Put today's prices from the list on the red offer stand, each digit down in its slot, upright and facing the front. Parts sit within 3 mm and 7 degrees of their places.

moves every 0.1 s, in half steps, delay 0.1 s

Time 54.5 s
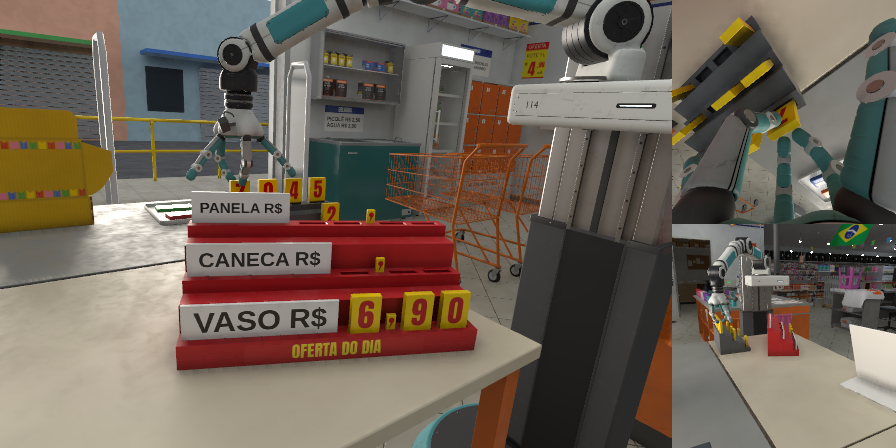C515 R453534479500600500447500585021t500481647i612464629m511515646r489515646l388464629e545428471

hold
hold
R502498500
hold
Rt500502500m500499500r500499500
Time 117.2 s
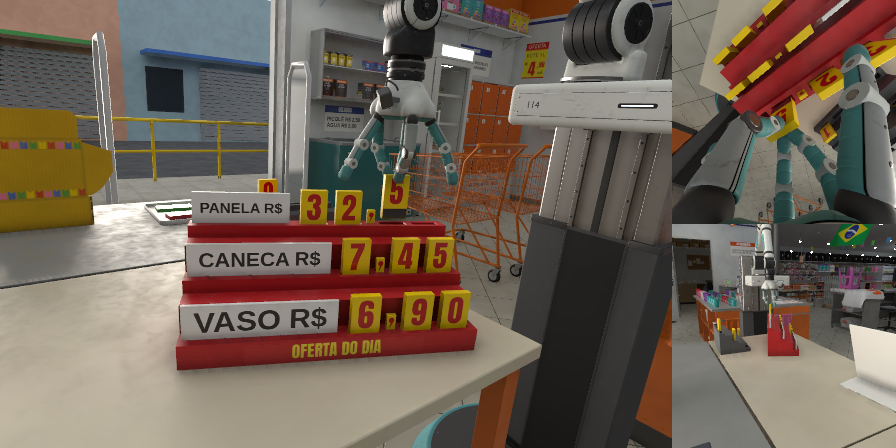C515 R531519425500600500480500598007t500487646i596469642m506509646r494509646l411471645e588374447

Rm488477482r512479484
hold
R502502502
R499506504498502498500
R499508504
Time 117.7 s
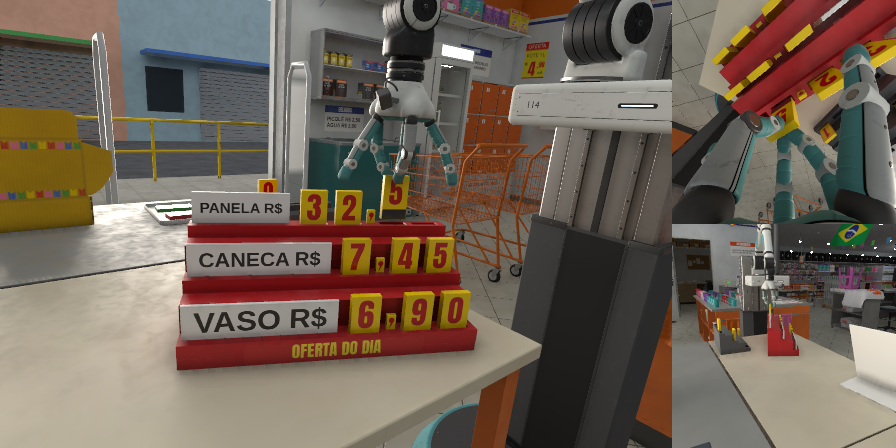C515 R531519425500600500480500598007t500487646i596469642m506508646r494509646l411471645e587374447

R500508502
R502508502
R502508502
R502510502
R500510502
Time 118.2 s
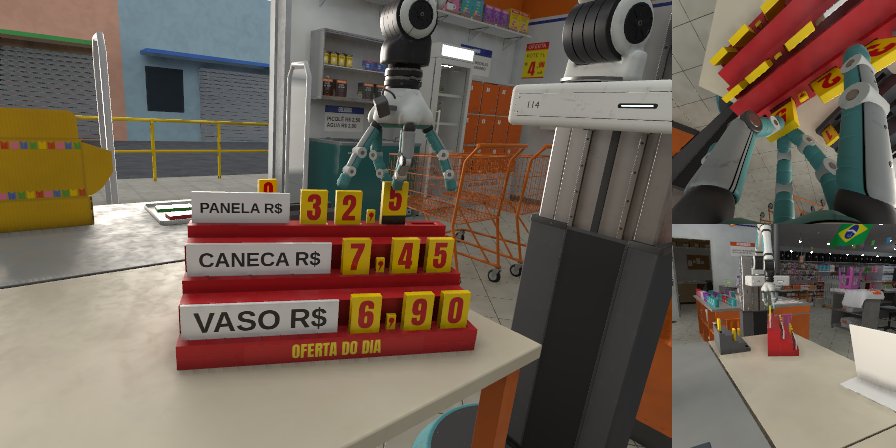C515 R531523425501600500481501598007t500487646i596469642m506508646r494509646l411471645e585376446

R500508502
R502508502
R502508502
R502510502
hold
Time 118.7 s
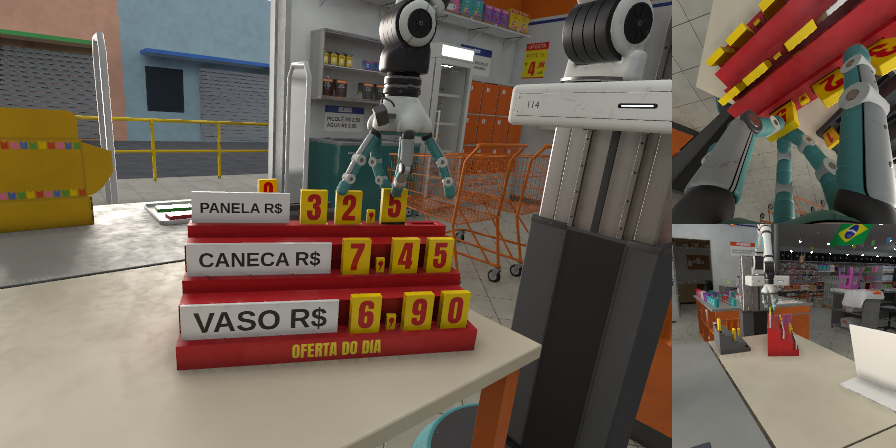C515 R531525425501600499481501598007t500487646i596469642m506508646r494509646l411471645e583377446

R502502502
hold
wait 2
Rt500515492m494487492r506489493
Rt500501500m500499500r500499500
Rt500499500m500501500r500501500
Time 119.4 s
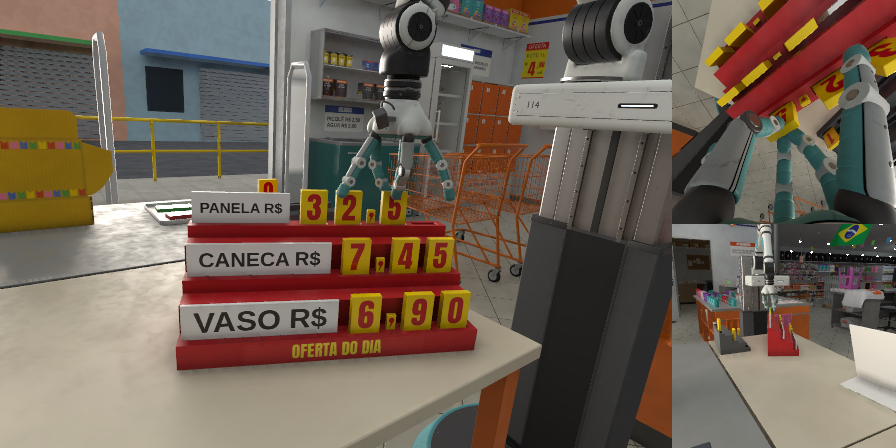C515 R531526425501600499481501598007t500487646i596469642m506509646r494509646l411471645e582378445

R500498502500498500500r500501500
R500496502t500500499m500500499r500500499
R502492502t500500499m501500499r499500499
R502486502t500497499m502503499r498503499
R499478504t500496499
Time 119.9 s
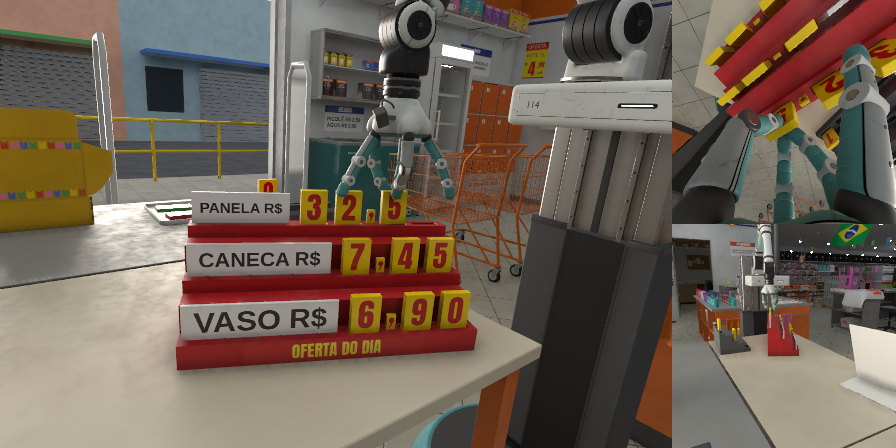C515 R531526425501600500480501598012t500484647i596469642m507511647r493511646l411471645e583378445

R495468509498498500500
R486462516t500499501i508497494m503503501r498502501l488496493
R467462534500496500500t500501501i509497493r498502501l487496492
R448466554500492500500i510497493l487496492
R430472571500488500500i510497492l488496491
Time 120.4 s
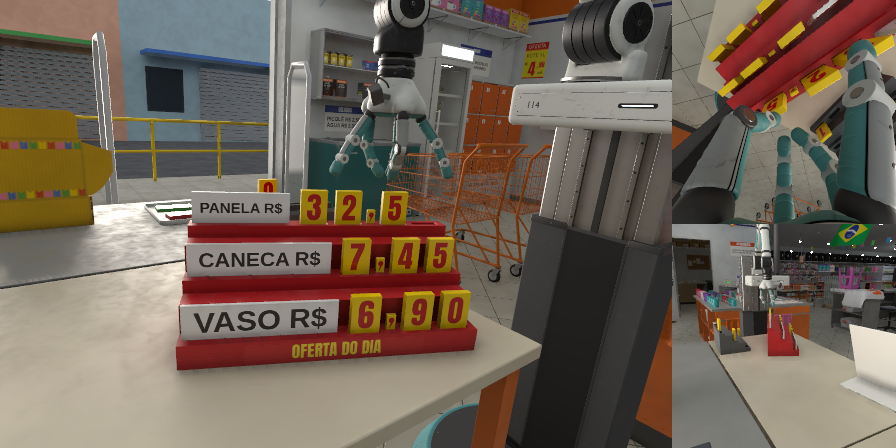C515 R527517429501600499478501598020t500481647i602467638m511514647r490514646l403468641e586374449

R418478584502486500500i508498493l490497493
R413484589502486500500l492497494
R411488589500488500500t500499500i503499497l495498496
R411492589500486502500
R411498591502486502500
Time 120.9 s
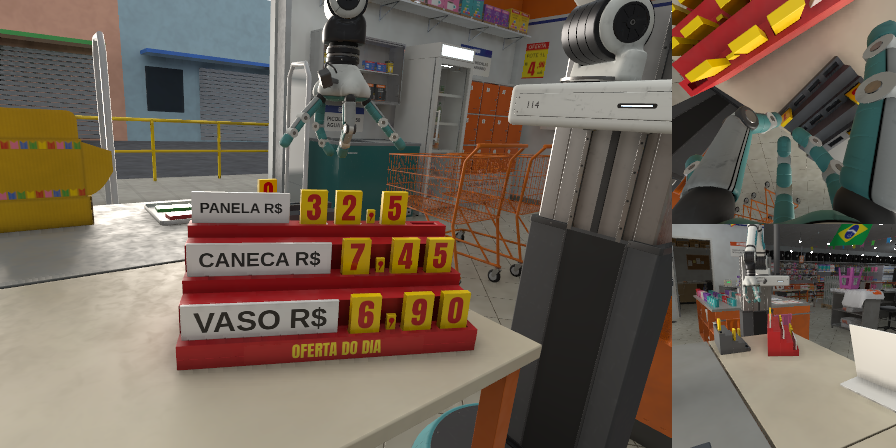C515 R505512451502600499466502594021t500481647i612464630m511515647r489515646l388464630e577379459

R411504589502486502500l499500499
R412510587502486502500
R418516584502488502500
R425524577502488502500
R437530562500490502500
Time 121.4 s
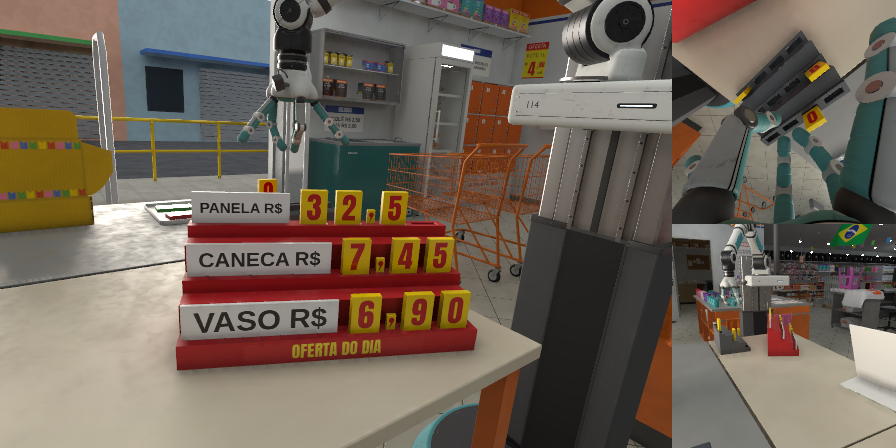C515 R482513473501600499455501589022t500481647i613464629m511515647r489515646l388464630e563393469

R451536548500494502500l498499498
R469538532502496502500
R486534516
R495524505l499500499
R500516502
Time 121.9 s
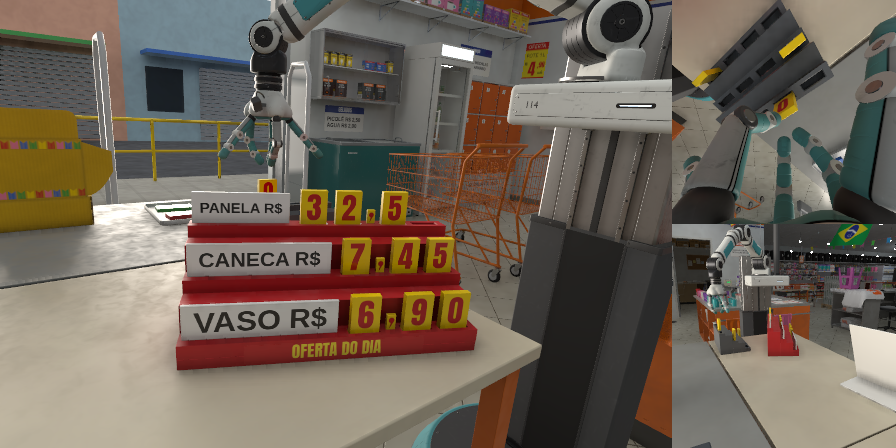C515 R467524488501600500449501586022t500481647i613464629m511515647r489515646l387463629e553408475

R502508500500498500500
R504504499
hold
hold
hold
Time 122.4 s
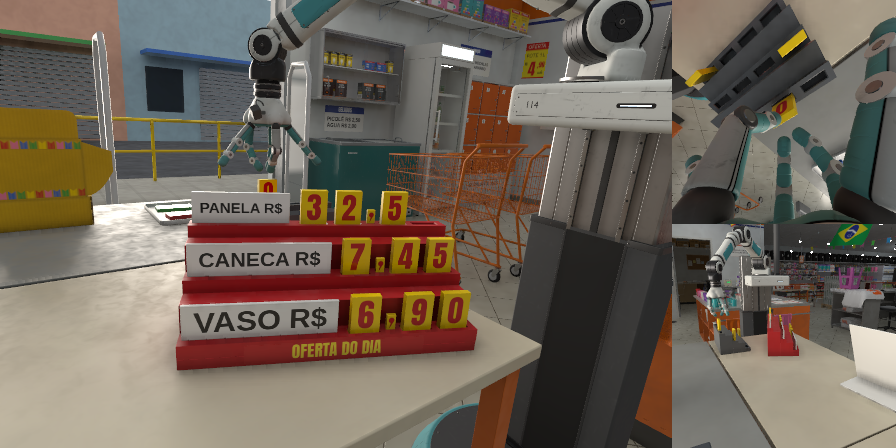C515 R467527488501600500448500585022t500481647i613464629m511515647r489515646l389464631e552410475

hold
hold
R503498496
hold
R504496499
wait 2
R504510501
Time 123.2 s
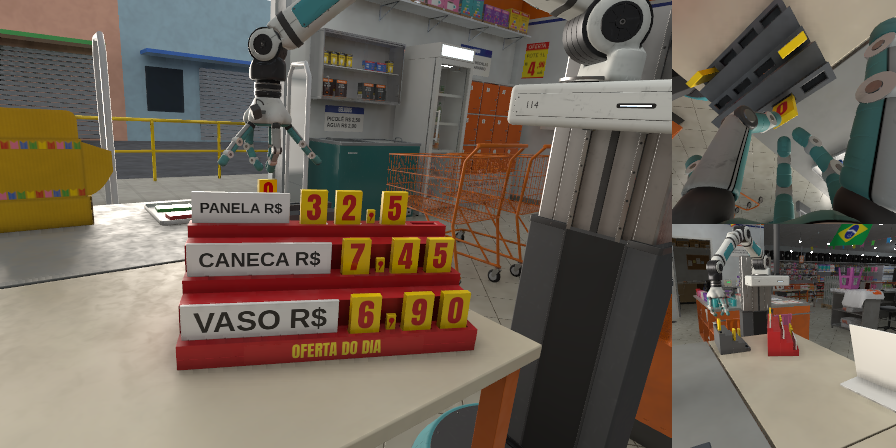C515 R467527487501600500448500585022t500481647i613464629m511515647r489515646l389464631e553410475

R504522501500498500500
R504526501
R502524500
R504518501
R504510499
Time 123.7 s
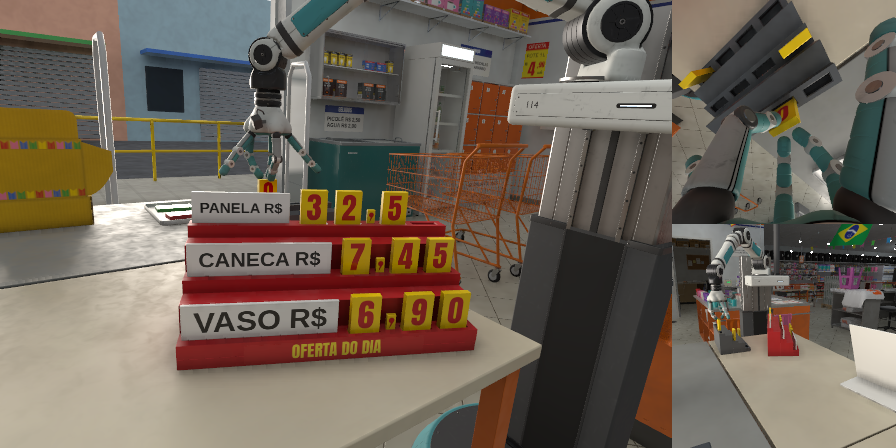C515 R468533488501600500447501585022t500481647i613464629m511515647r489515646l389464631e551413475

R502504498
hold
R502498500
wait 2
R502496500t500504500m497497500r502497500
Rt500505500m496496500r503496500
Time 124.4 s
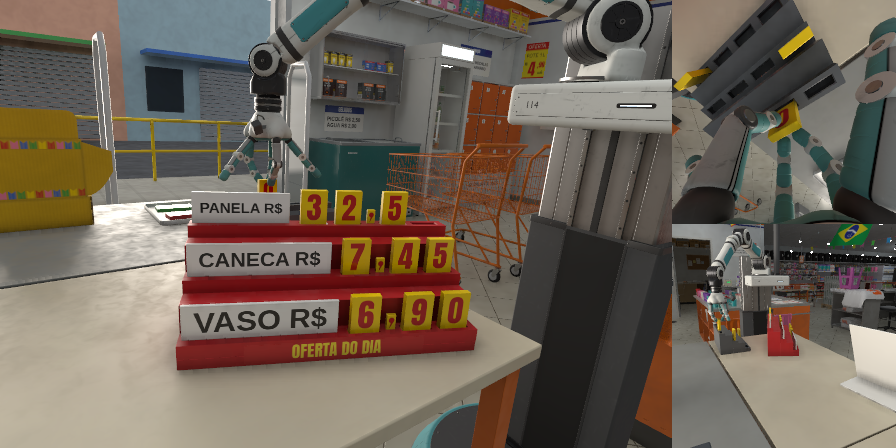C515 R468534488501600500447501585022t500481647i613464629m511515647r489515646l389464631e551414475

R502496500t500505500m496495500
R502496500500502502500t500505500m496495499r503496500
Rm496495499r503496500
R502496500500502500500t500502499m499498499r501499499
R502488500t500512492i497501502m493490493r506491493l500500499
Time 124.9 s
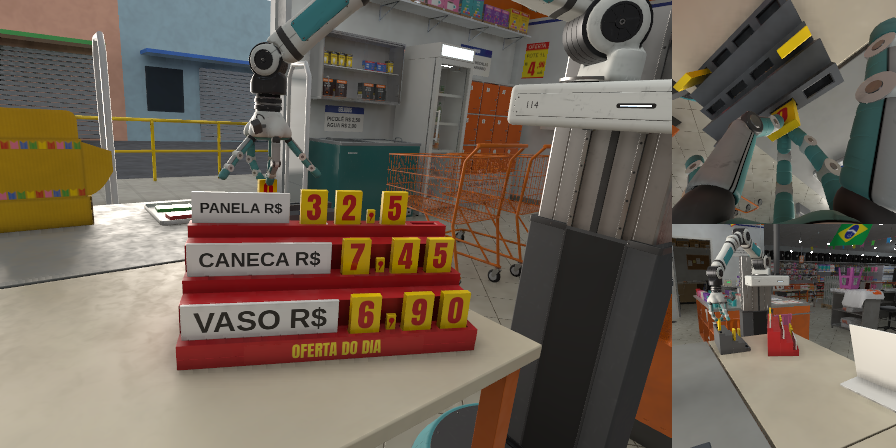C515 R467534488500600500448500585011t500486648i613464629m507511648r492511648l389464631e551414476

R502478500t500522484i494502505m488483486r511484487l503501502
R504466499t500528478i494502505m484478480r515479482l505502505
R509458495t500527480i494502505m486478482r514480483l505502504
R522452485500502500500i494502505l504501503
R538448473500504500500i494502504l504501503
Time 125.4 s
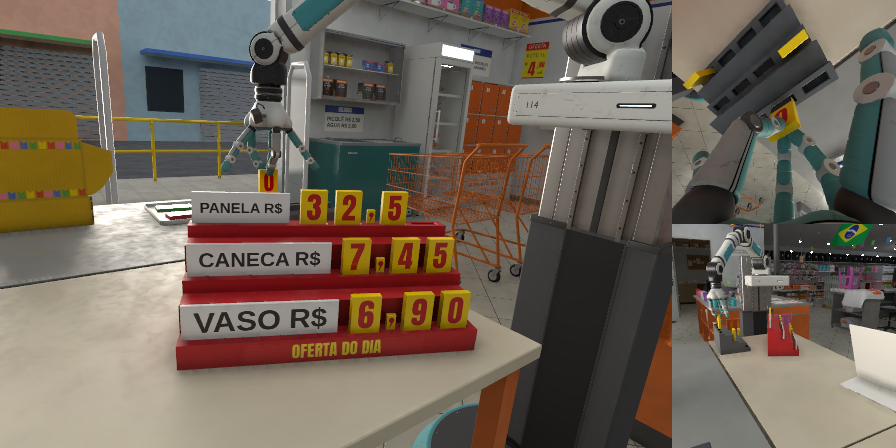C515 R468528487500600500449500586007t500488645i607466634m506510646r493510646l395466636e553409475

R558444457500506500500i494502504l506502504
R576442446500510500500i493502504l504501503
R587444437500512500500i493502504
R592448432500510500500i494502504l502501501
R596454430500510498500i495501503m487478482l500500499
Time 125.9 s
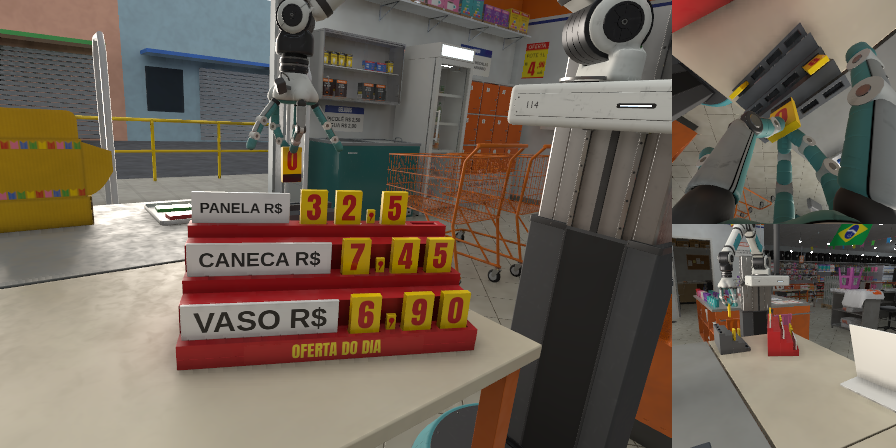C515 R484513475499600500455500589007t500488645i597469641m506510646r494510646l401468640e566389469

R598458429500512498500i495501503l499500499
R596464428498512498500i495501502l503501502
R598468429498512498500l506502503
R598474429500512500500i498501501l505501503
R601480427500512500500
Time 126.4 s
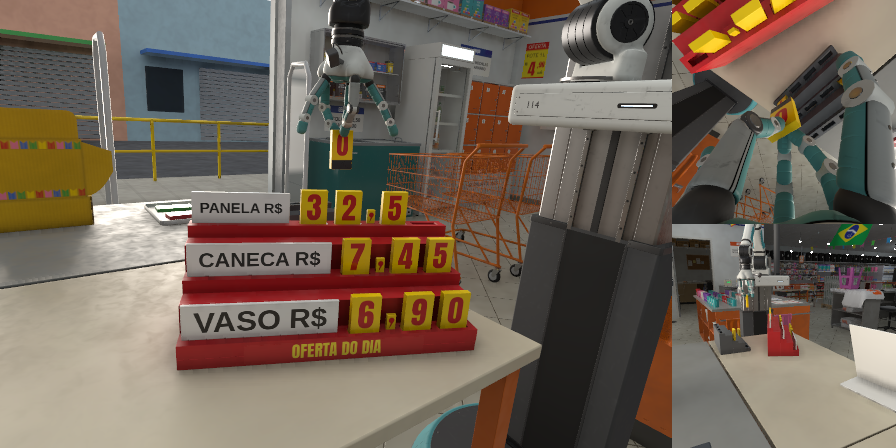C515 R511502455500600500465500594007t500488645i589471645m506510646r494510646l404469642e588372460

R601492427498512498500l503501501
R598504429498512498500l501501501
R587520435498512500500
R576534446498510500500r513479483l502501500
R556548461498506498500m487477481l500500499
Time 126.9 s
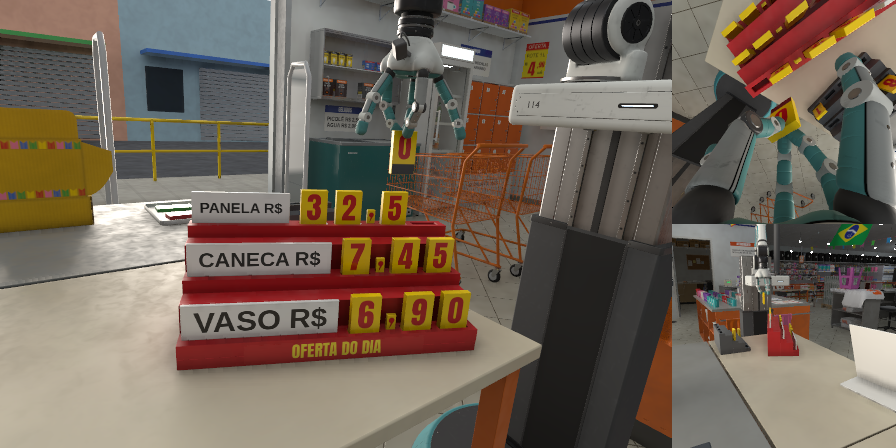C515 R537502435499600500476499597007t500488645i589471645m506510646r494510646l407470644e605365455

R536556475500504498500l500500499
R518554488t500526481l501500501
R506542497
R504528501498500500500
R502516502
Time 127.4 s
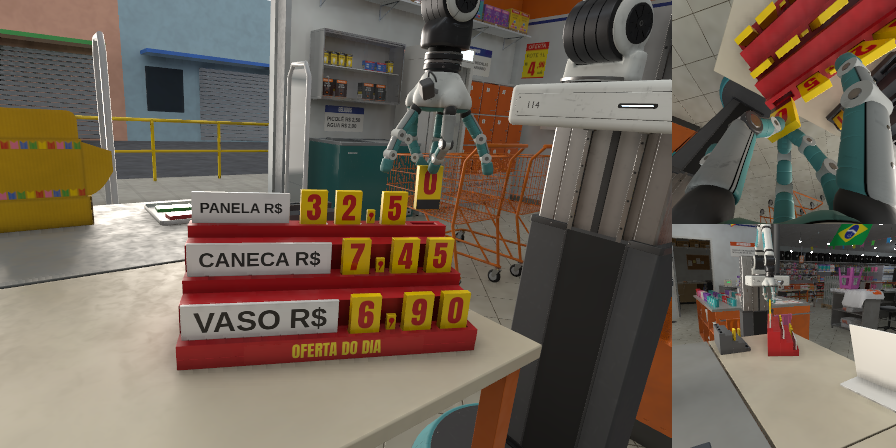C515 R546516428500600501480499598007t500488646i589471645m506510646r494510646l409471645e599368450

R501508504
R502504502
R502502502
R500502502
hold
